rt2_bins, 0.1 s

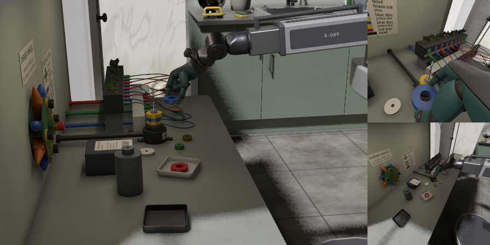R 734 -101 975, 38 22 -90, 46 -89 -2, 26, tips 15 14 122, 15 77 123, 7 32 70, -8 29 65, -17 31 57. Camera 906 1580 1486, -12 -94 -33, -99 13 -2

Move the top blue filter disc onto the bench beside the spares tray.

0 119 140 112 128 129 126 226 128 128 128 128 128 128 128 128 128 128 128 128 128 128 128
